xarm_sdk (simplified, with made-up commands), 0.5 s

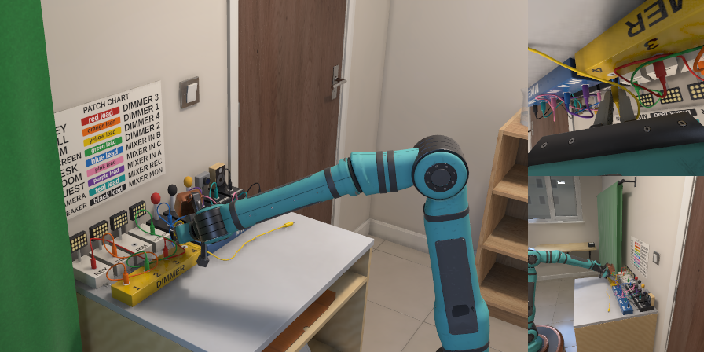R 675 481 79, 83 -3 -56, 4 100 0, 12. Camera -710 1126 949, 76 -50 -41, -54 -84 2
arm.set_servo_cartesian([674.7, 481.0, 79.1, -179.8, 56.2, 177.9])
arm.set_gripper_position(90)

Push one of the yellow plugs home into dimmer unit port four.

arm.set_servo_cartesian([673.9, 481.3, 70.4, -179.8, 57.7, 177.7])
arm.set_gripper_position(0)
